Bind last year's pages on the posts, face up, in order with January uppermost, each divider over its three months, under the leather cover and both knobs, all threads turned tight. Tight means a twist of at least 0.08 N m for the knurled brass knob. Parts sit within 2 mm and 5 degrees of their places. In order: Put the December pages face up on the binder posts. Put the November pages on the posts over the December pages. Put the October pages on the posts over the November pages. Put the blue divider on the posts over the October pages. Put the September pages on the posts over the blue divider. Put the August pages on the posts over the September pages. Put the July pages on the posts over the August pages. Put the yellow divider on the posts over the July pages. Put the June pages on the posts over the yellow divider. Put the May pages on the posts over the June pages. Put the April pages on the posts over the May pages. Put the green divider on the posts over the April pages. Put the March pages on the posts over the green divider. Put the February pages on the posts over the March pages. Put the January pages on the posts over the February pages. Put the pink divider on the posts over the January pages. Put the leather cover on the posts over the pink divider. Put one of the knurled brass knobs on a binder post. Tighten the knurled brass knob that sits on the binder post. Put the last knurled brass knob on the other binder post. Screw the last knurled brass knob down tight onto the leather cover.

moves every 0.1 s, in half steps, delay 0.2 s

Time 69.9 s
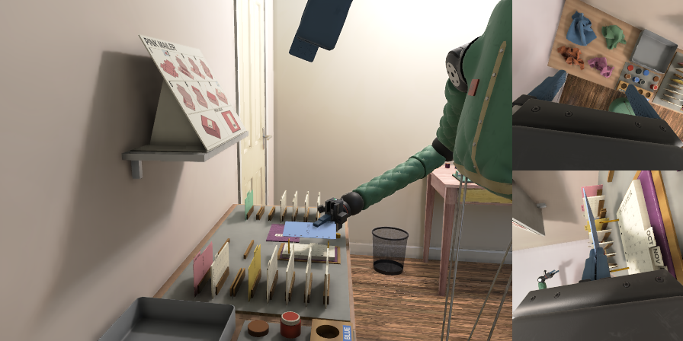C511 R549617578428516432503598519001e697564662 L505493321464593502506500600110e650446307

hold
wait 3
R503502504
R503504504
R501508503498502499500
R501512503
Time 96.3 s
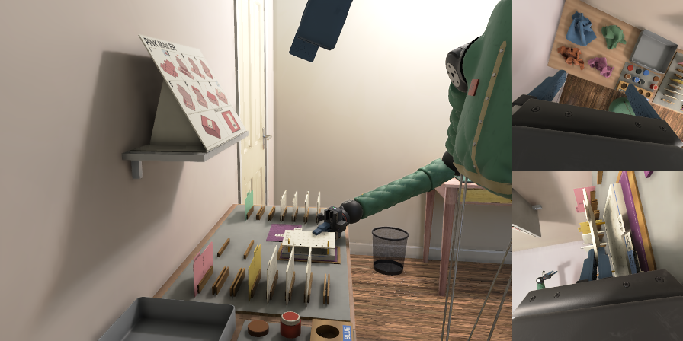C511 R548625579428516432504598519017e703576650 L505493321464593502506500600110e650446307

hold
hold
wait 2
R503498504
R506498510
R510498524
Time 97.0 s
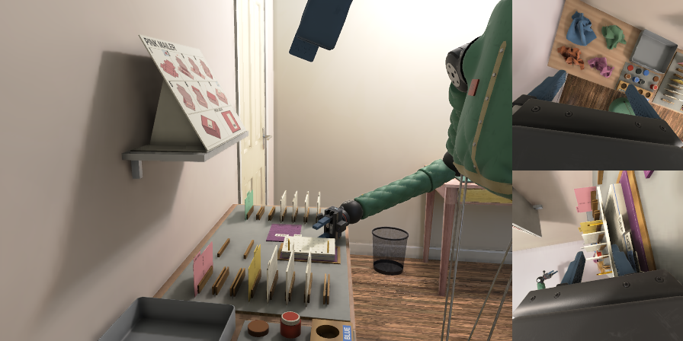C511 R549625579428515432503598518048e703577649 L505493321464593502506500600110e650446307

R517498539
R522496551
R525496555
R520492550
R515492536
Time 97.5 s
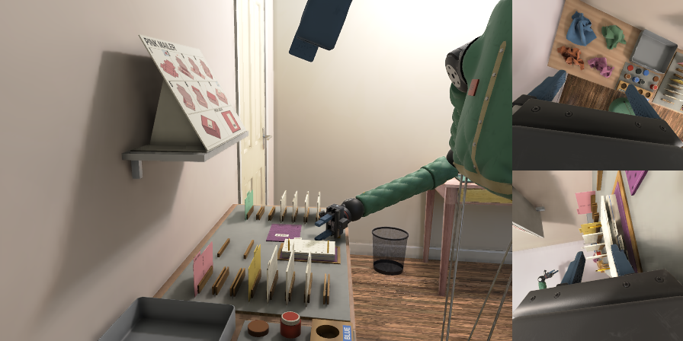C511 R552624587428515432503598518048e707574650 L505493321464593502506500600110e650446307

R510492524
R506496510
hold
hold
R502484501503498502500
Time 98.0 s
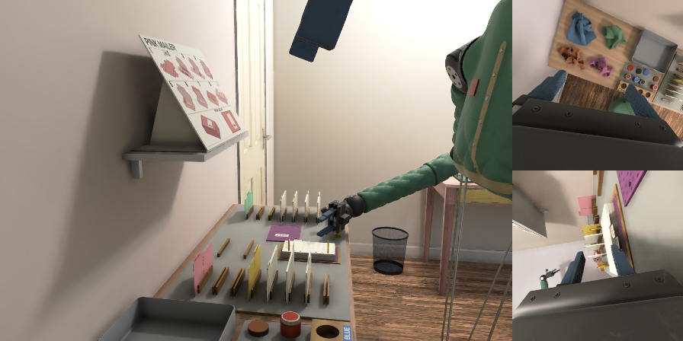C511 R555623594428515432503598518048e711571651 L505493321464593502506500600110e650447307

R503470504507494504482
R501454510511488509500
R497446519517482511500
R492450535522476514500
R487462548523476517500
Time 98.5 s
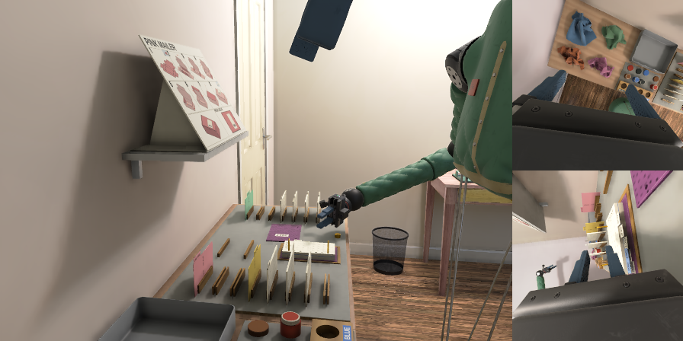C511 R555617595432517429498597525030e710567655 L505493321464593502506500600110e650446307

R487470557524474518500
R486476558524474518500
R485476560525474516500
R485478560524476515500
R487478561524476515500
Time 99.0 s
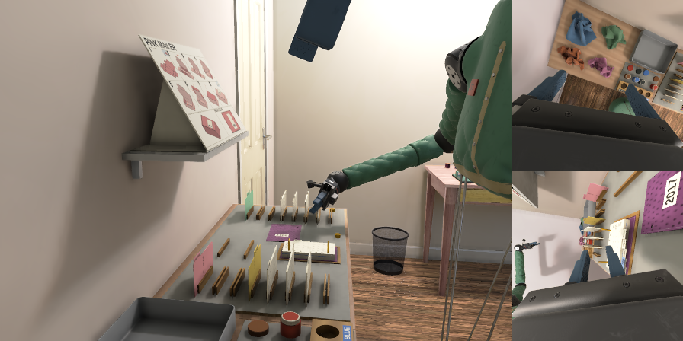C511 R551608608446524419477588542030e701556666 L505493321464593502506500600110e650446307

R486480563524474518500
R485486560524474518500
R485490560524476515500
R483496564525476516500
R484500562525476516500
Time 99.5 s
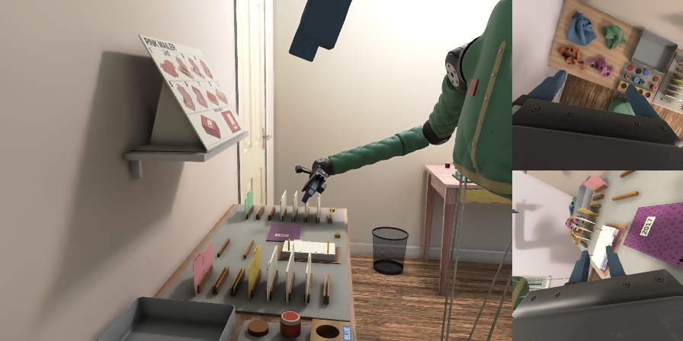C511 R547604623460536416454572552030e691548674 L505493321464593502506500600110e650446307

R484502562523474517500
R485502565525474516500
R487504561525476516500
R486502563525476516500
R484502562524476515500
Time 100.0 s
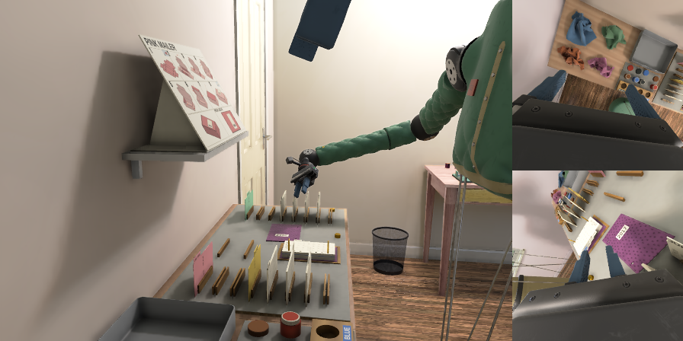C511 R543605640473550418433552553030e680544678 L505493321464593502506500600110e651446307

R483500564525476516500
R483502564525474516500
R484502562525474516500
R483502564524476518500
R483502564524476518500
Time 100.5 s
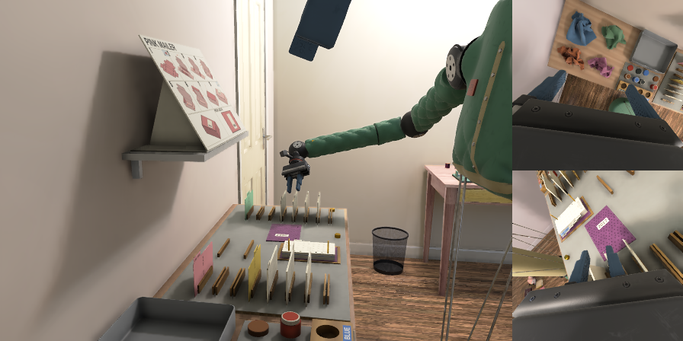C511 R538606656483564425416530545030e670541681 L505493321464593502506500600110e651446307

R483502564525476516500
R483502564525476516500
R484506558522478514500
R484516553520480513500
R491534536516486509500
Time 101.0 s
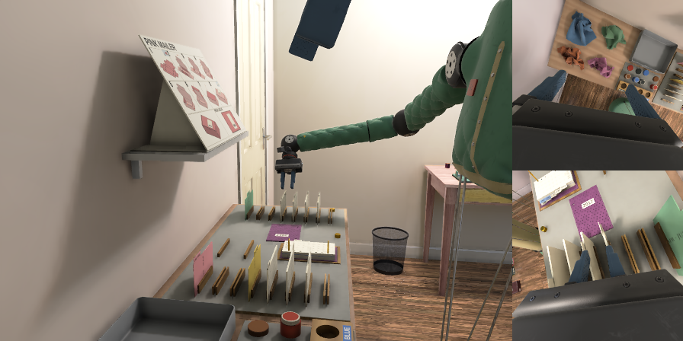C511 R533607673487577437405508529030e662540682 L505493321464593502506500600110e651446307

R495548522510492506500
R501554507
R501550503
R504536500500500500500
R503520499
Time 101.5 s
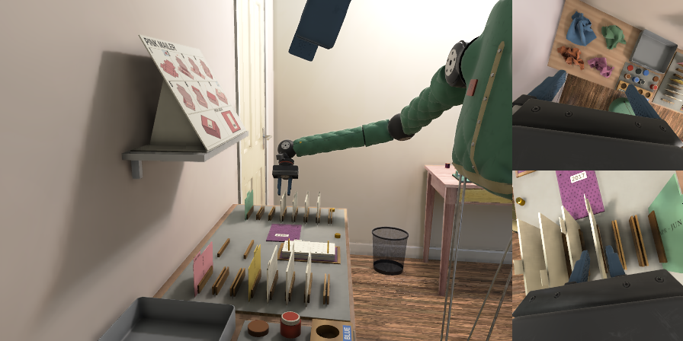C511 R531618680488582444402500521030e657544680 L505493321464593502506500600110e651446307

R502506501
hold
hold
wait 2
R503496499
hold
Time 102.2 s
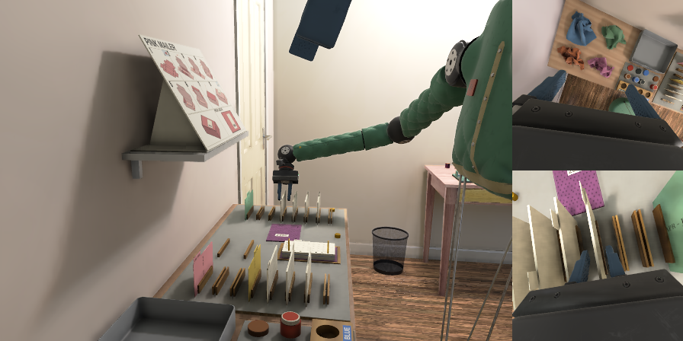C511 R531622680488582444402500521030e656547678 L505493321464593502506500600110e651446307

hold
hold
R503498499500500500470
hold
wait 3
R502496501
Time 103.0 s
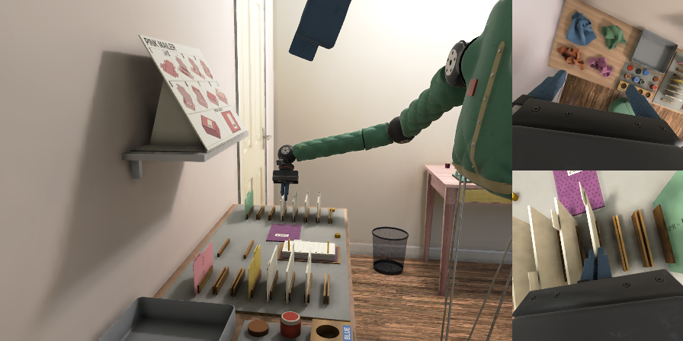C511 R531622680488582444402500521004e656547678 L505493321464593502506500600110e651446307

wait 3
R503488499
R501476498
R500456496e500490504
R501440487e503486506
R497428469
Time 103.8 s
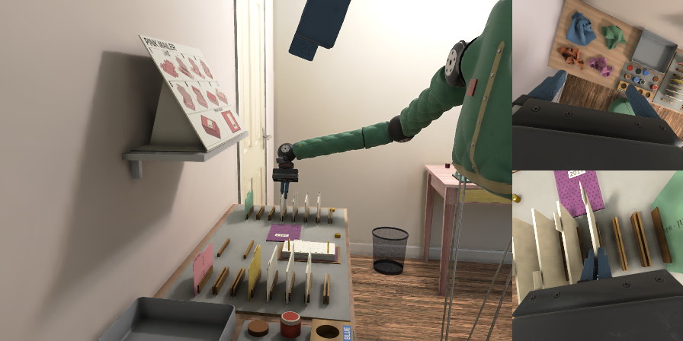C511 R531619680488582444402501521004e656546679 L505493322464593502506500600110e651446307

R495424451497502498500
R490430440491508495500
R489438432484514491500
R489448432479520488500
R489454437476524485500
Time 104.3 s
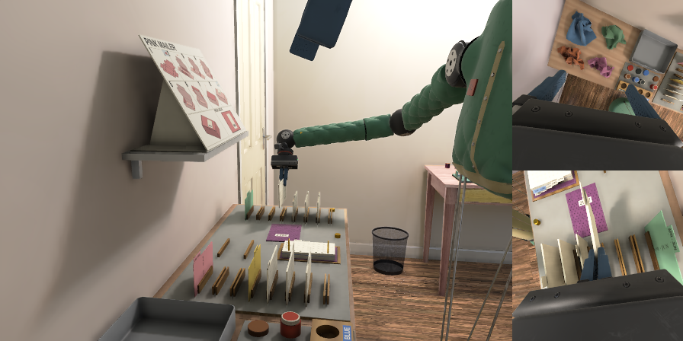C511 R529602669488580442403504524004e659539682 L505493321464593502506500600110e651446307

R490460440475526484500
R490460440473526483500
R490460440473526483500
R489460437473526483500
R493464439474526485500
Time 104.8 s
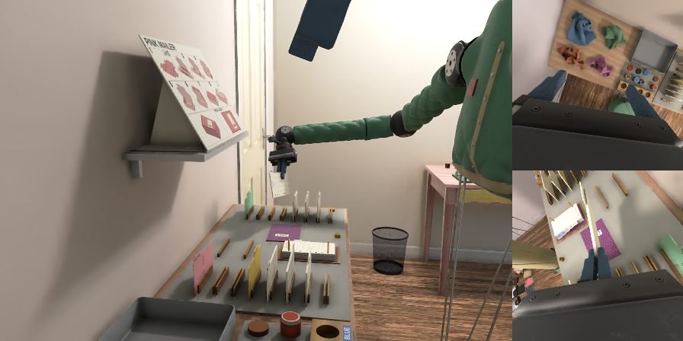C511 R525591653484568428413524542004e659541681 L505493321464593502506500600110e651446307

R495470438474526485500
R507486438475526484500
R517504436473526483500
R527518435473526483500e537536482
R532526433475524484500
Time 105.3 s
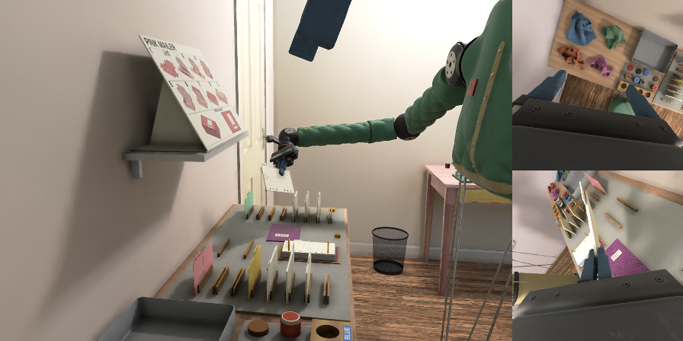C511 R524585636475553419429547553004e663544680 L505493321464593502506500600110e651446307

R534528434475526484500
R531528435475526484500
R531530435475526484500
R532530433473526483500
R533530436473526483500
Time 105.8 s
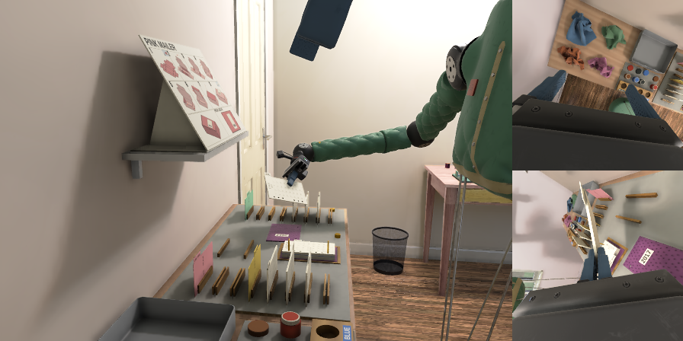C511 R531592618463539416451569553004e675551676 L505493321464593502506500600110e651446307

R532528438475526484500
R530528437475526484500
R532530438475526484500
R533532436475526484500
R532530438475526484500
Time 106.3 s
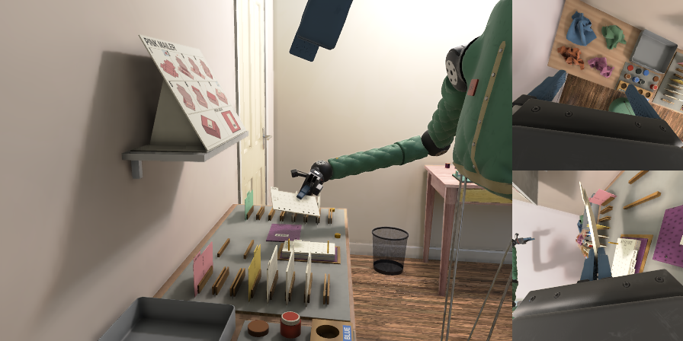C511 R538600601448526419474586544004e688559668 L505493321464593502506500600110e651446307

R532530438475526484500
R532532438475524484500
R528534445476522485500
R524536456480520487500
R516536470486514492500
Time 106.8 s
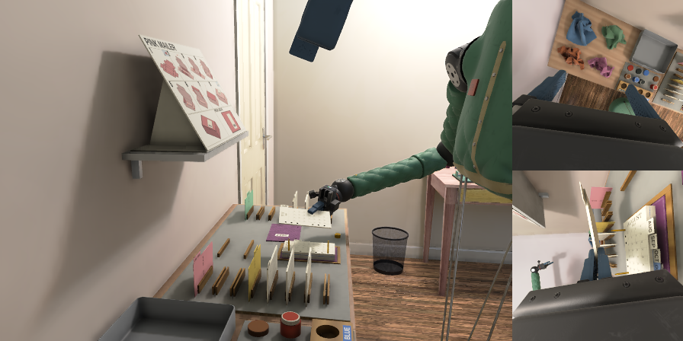C511 R546609584433517428496596527004e700568658 L505493321464593502506500600110e650446307

R510532485493506496500
R505522496
hold
R503502504500500500500
R503500502
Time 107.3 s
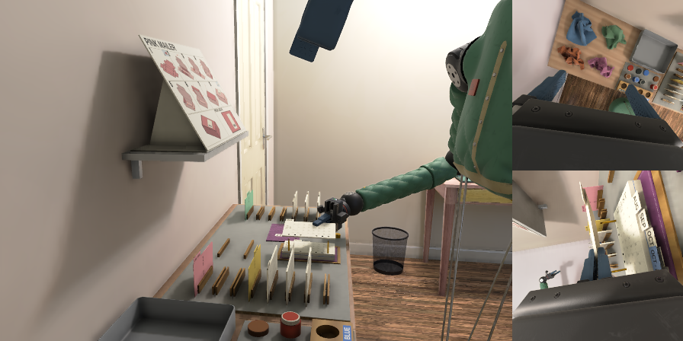C511 R548617578428515432503598518004e705576649 L505493321464593502506500600110e650446307

hold
R502496501
hold
R501500503
R503504504
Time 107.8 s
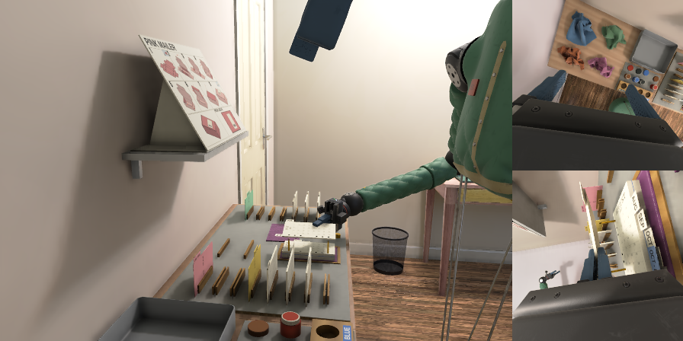C511 R549617578428515432504598518004e705576649 L505493321464593502506500600110e650446307

R503508504500502500500
R503512504
R503514502
R503516502
R502518501
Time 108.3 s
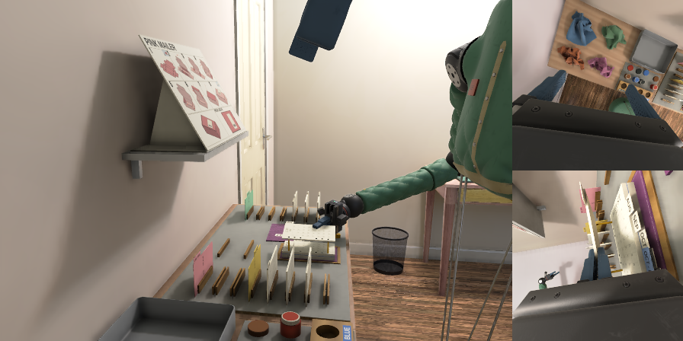C511 R549619579427515433504598518004e706577648 L505493321464593502506500600110e650446307

R502520501
R501516503
R501510503
R501504503
hold
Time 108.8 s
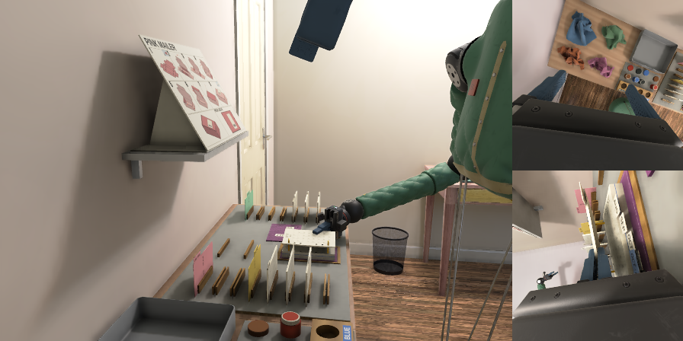C511 R549624579428515433504598518004e706580645 L505493321464593502506500600110e650446307

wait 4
R503498504
hold
hold
R503498504500500500534
hold
hold
hold
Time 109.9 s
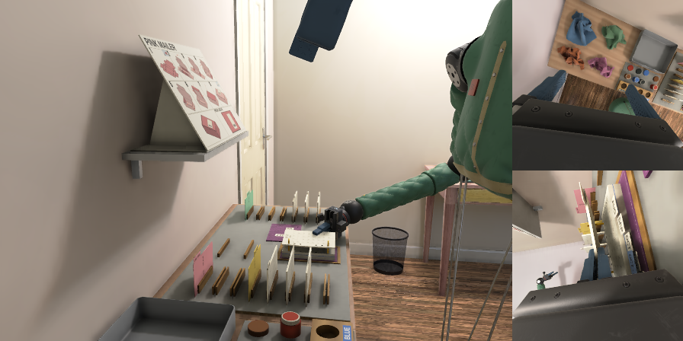C511 R549625579428515433504598518004e706580644 L505493321464593502506500600110e650446307

hold
hold
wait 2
R503498506
R507498516
R514498528
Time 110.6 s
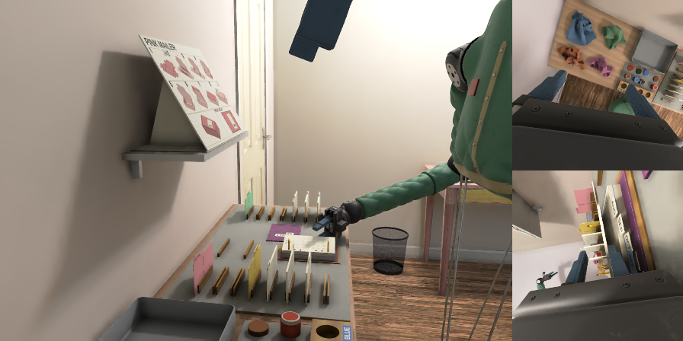C511 R549625579428516433504598518038e706580645 L505493321464593502506500600110e650446307

R520500543
R522498551
R522494551
R519492545
R513490535
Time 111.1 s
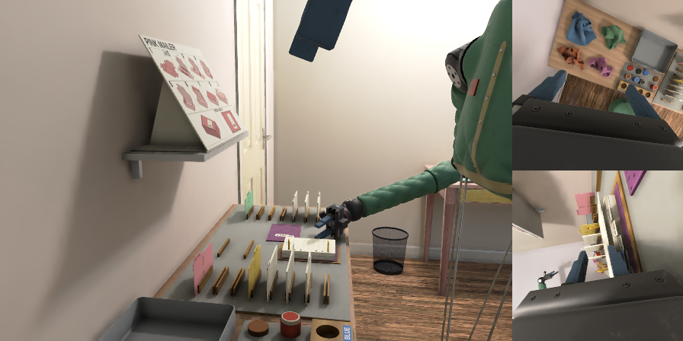C511 R552625587428516433504598518038e710577645 L505493321464593502506500600110e650446307

R510492519
hold
hold
hold
hold
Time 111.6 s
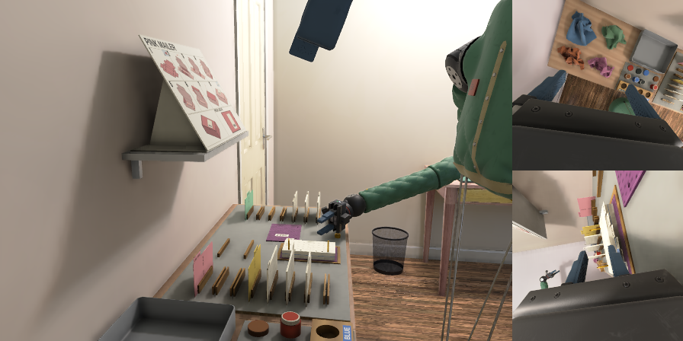C511 R555623594428516433504598518038e713574646 L505493321464593502506500600110e650447307

R497496496503498504492
R491492488506494506500
R482488474513486510500
R475484463518480512500
R468480455522478514500
R465478451524476515500
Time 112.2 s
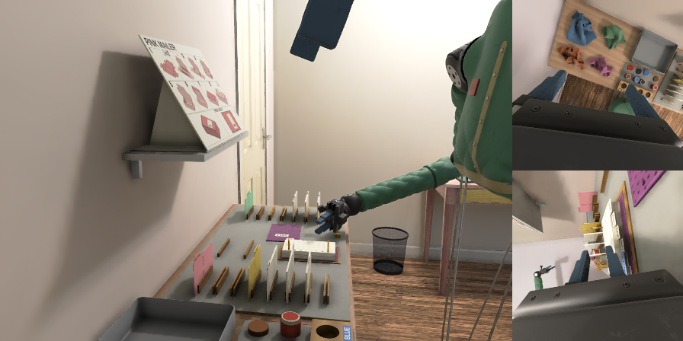C511 R552622590431517429498597525030e710575648 L505493321464593502506500600110e650446307

R466478449525474516500
R468478450525474516500
R467478452524474518500e420498524
R467480452523474517500e420502517
R465478451524474515500e415500517
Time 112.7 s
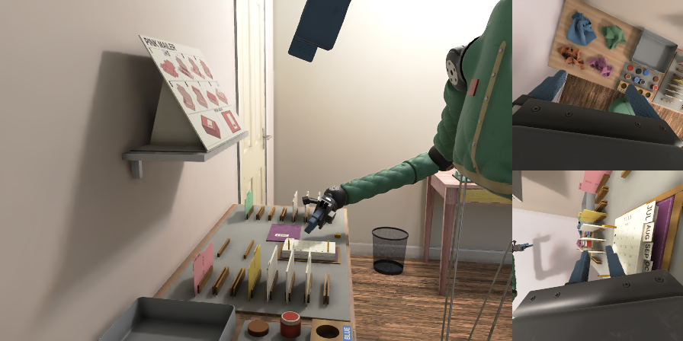C511 R543617577445525420477588543030e691573657 L505493321464593502506500600110e650446307

R466478454525476516500
R466480454525476516500
R467478452525474516500
R464478453524474515500
R466478454523474517500
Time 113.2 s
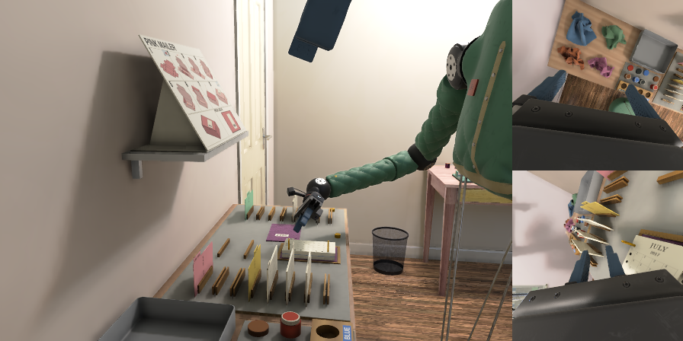C511 R533612564460536416455572553030e671572661 L505493321464593502506500600110e651446307

R466480454523476517500
R466478454524476518500
R465480456525474516500
R463482455525474516500
R465488456524476515500
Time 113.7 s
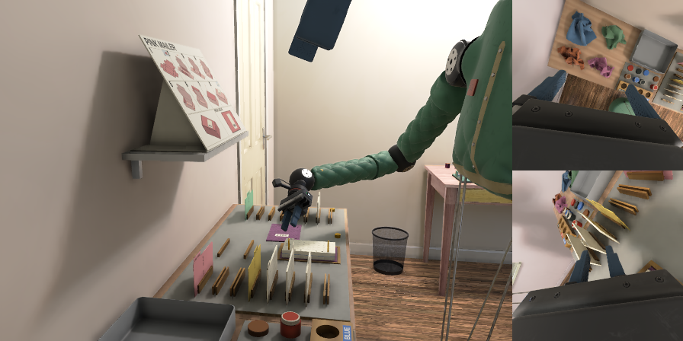C511 R523607552472549418433552553030e650574660 L505493321464593502506500600110e651446307

R465494456525476516500
R465498456524474518500
R464500457524474518500
R465500456524476515500
R462500456525476516500
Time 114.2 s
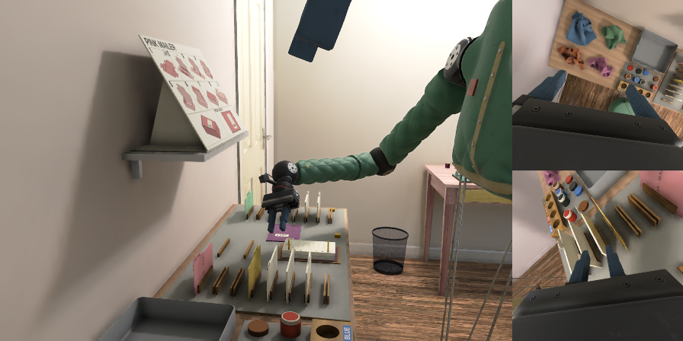C511 R513606540482564425416529545030e628575654 L505493321464593502506500600110e651446307

R464502457525476516500
R464502457524476515500
R467508461522476514500
R470514467519478515500
R480532478515486510500
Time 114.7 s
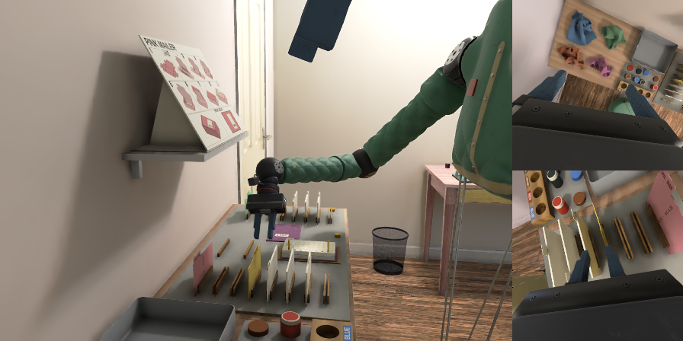C511 R502607528488577438405508529030e608575645 L505493321464593502506500600110e651446307

R489546487508492507500
R497556496
R502550501
R503536502
R502518501
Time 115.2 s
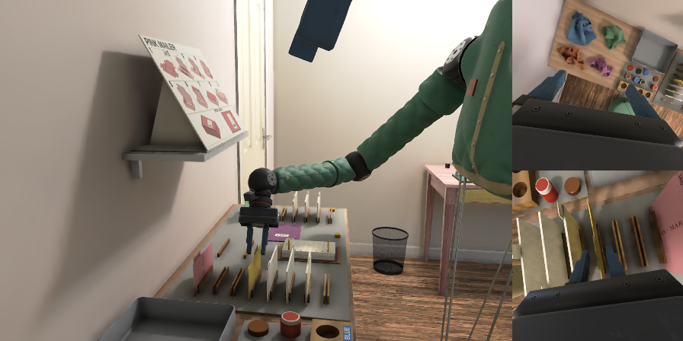C511 R498618524489582444402500520030e600577638 L505493321464593502506500600110e652445307

R502506501
hold
hold
hold
R501498503500500500470
hold
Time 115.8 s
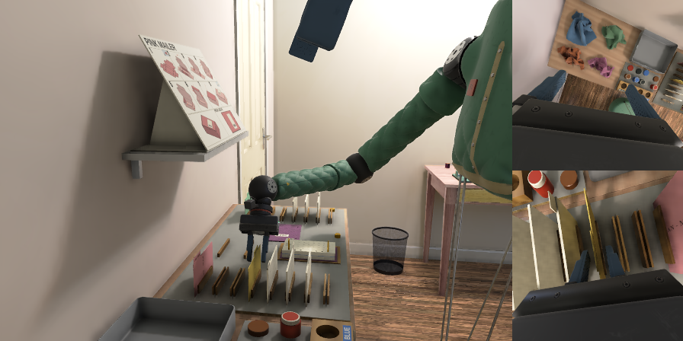C511 R498622523488582444402500520030e601578637 L505493321464593502506500600110e652446307

hold
hold
hold
hold
hold
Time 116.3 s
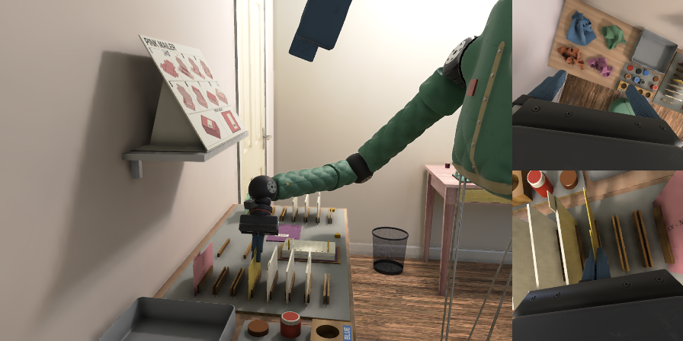C511 R498622524489582444402500520001e601578637 L505493321464593502506500600110e652445307

hold
R503488502
R503478502
R503460504498500499500
R503446506497502496500
R508440518490504492500
R510440531484506487500e508494514
R512440543478508481500
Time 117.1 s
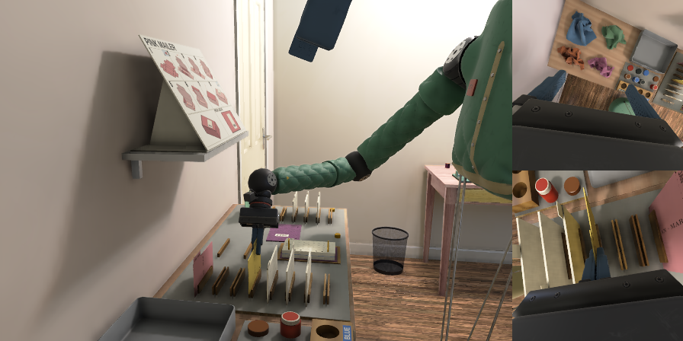C511 R498615524489581443402501521001e600576638 L505493321464593502506500600110e652445307

R514438549474510477500
R516440554472510473500
R514442553471512475500
R516448550472512476500
R519454547474514477500
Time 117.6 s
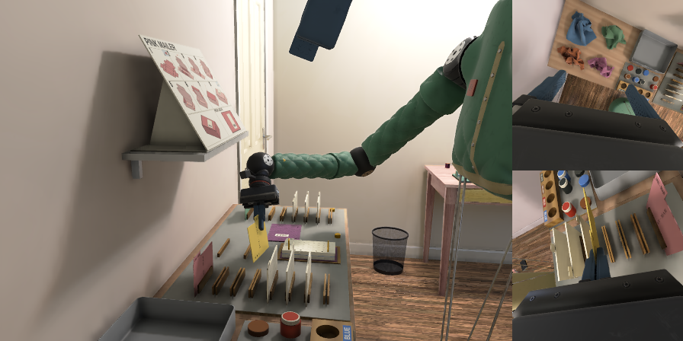C511 R501600535497570429406523526001e606574646 L505493321464593502506500600110e652446307

R525470541475518479500
R532488538477522480500
R541504534478526481500
R542512532480526482500
R543518530480528482500
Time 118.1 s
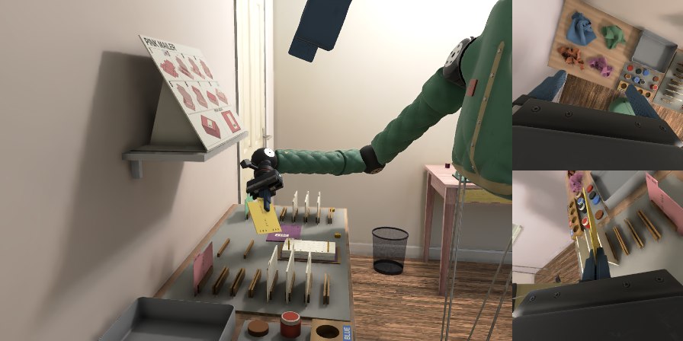C511 R507591546497552415417547531001e620573653 L505493321464593502506500600110e652446307

R542518532480528482500
R543520530480530482500
R541518529482528483500
R543518530482528483500
R542516532481528485500
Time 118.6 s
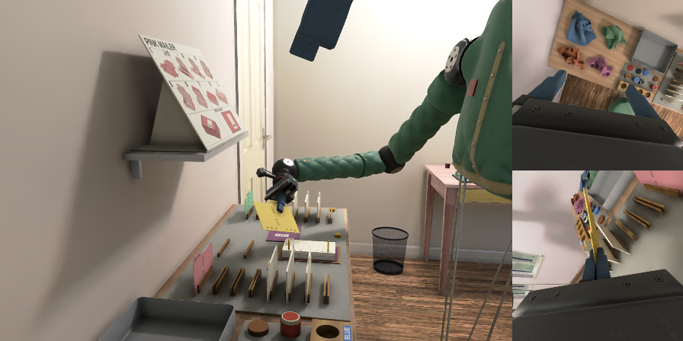C511 R517595554482538409436565540001e641574658 L505493321464593502506500600110e651446307

R542518532480530482500
R540518531480528482500
R541520534480528482500
R541520534481528485500e580506492
R541518534481528485500e579504489
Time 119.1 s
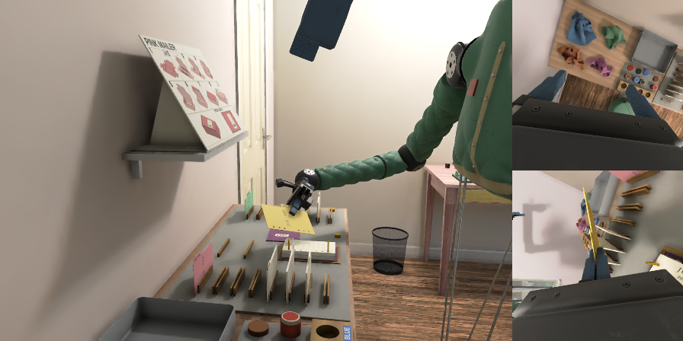C511 R528601561464527411458581541001e663573661 L505493321464593502506500600110e651446307

R542520535480530482500e580502487
R541518534480530482500
R543520533480528482500
R541520534482528483500
R538520535481528485500
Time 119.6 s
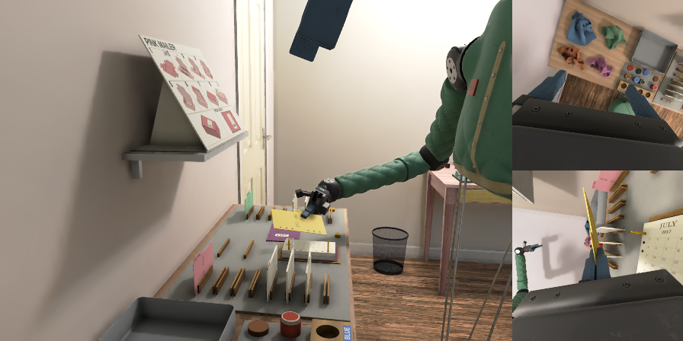C511 R538606570444519419481592534001e685573659 L505493321464593502506500600110e651446307

R535526531483526486500
R531530526486520488500
R521528516490512492500
R510526510496508495500
R503518504
